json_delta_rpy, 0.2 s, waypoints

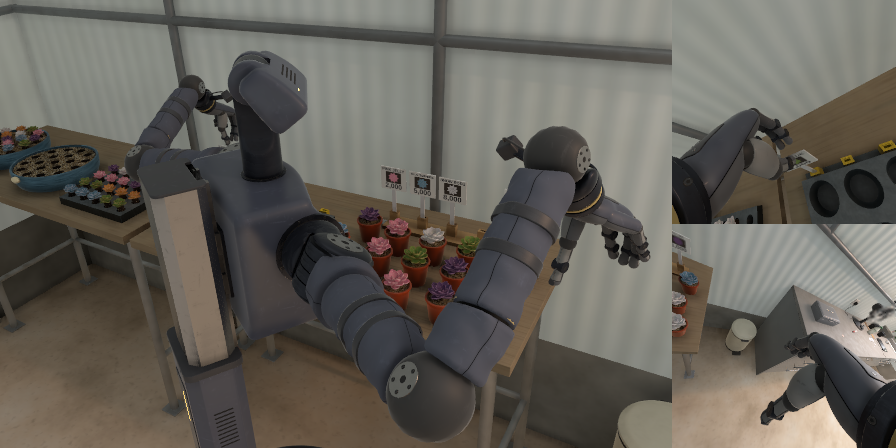R 364 -450 389, 0 0 -100, 100 0 0, 96, tips 15 -12 123, 21 106 124, 4 106 125, -13 107 122, -28 104 102. L 203 780 215, 5 -1 -100, -78 -62 -3, 16, tips 15 -31 125, 23 -63 126, 6 -62 125, -10 -41 65, -21 -39 59. Base. Camera -246 -939 875, 36 79 -49, 89 -44 -6

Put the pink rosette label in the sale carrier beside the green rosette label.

{"right": {"position": {"x": 0.2, "y": -0.3, "z": 0.0}, "thumb": {"thumb_x": 0.0, "thumb_y": 0.1, "thumb_z": 0.0}}, "left": {"position": {"x": 32.4, "y": -39.2, "z": 8.3}, "rotation": {"roll": -0.1, "pitch": 0.0, "yaw": -0.3}, "thumb": {"thumb_x": 0.0, "thumb_y": 0.5, "thumb_z": 0.0}, "index": {"index_x": 0.0, "index_y": 0.1, "index_z": 0.0}, "ring": {"ring_x": 0.0, "ring_y": 0.0, "ring_z": 0.1}, "little": {"little_x": 0.6, "little_y": -0.1, "little_z": 0.8}}, "base": {"forward": 0.1, "left": 0.0, "turn_left": 0.0}}
